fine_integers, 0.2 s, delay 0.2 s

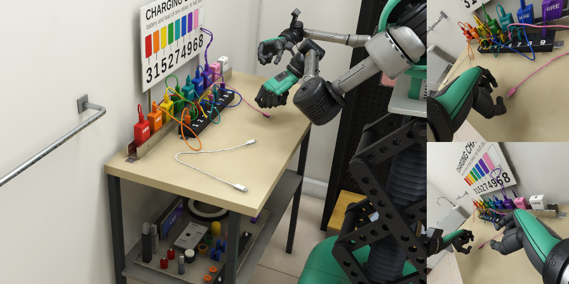R 495 -215 121, -33 88 -33, 93 36 1, 15, tips 15 26 124, 15 68 125, 7 43 74, -10 40 66, -21 39 59. L 420 -19 40, 5 -6 -100, -70 -71 0, 14, tips 17 -25 106, 18 -65 107, 6 -44 74, -10 -41 66, -21 -39 59. Base. Camera 28 1398 744, 33 -80 -50, -92 -40 4
49493,-21523,12088,-11303,-16470,-8075,1492,1482,2553,12428,1534,6770,12531,668,4321,7407,-985,4031,6589,-2147,3933,5928,42011,-1918,3951,28747,-11773,1120,1413,1735,-2541,10625,1767,-6532,10716,623,-4375,7411,-977,-4053,6598,-2085,-3864,5937,0,0,0

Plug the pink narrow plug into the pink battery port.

49489,-21519,12104,-11302,-16469,-8075,1471,1508,2584,12429,1525,6787,12530,664,4315,7411,-986,4033,6600,-2094,3946,5872,42521,-2821,1897,28967,-11445,1078,1177,1736,-2822,10616,1687,-6637,10772,620,-4386,7456,-982,-4058,6646,-2056,-3858,5949,-1,-4,-1
